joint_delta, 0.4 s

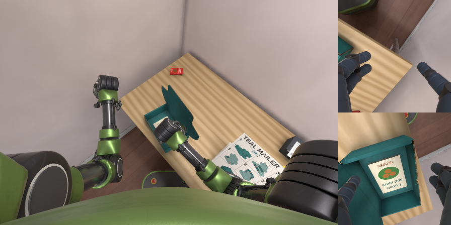R joints -46 -9 111 -34 -107 -71, 346 -13 931, 8 18 -98, -38 92 14, 117, tips 0 -67 146, 12 67 147, -12 66 147. L joints 6 6 100 -35 -87 -120, 522 327 973, 0 -1 -100, 35 94 -1, 77, tips 0 47 146, 12 -47 147, -12 -46 147. Torso joints 762. Base. Head 0 64. Camera 95 1 1747, 44 0 -90, 0 -100 0

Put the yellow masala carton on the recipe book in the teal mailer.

R577273727572560539501t500500500i500500500m500500500 L500501498500501501501t500500500i500500500m500500500 B500500500
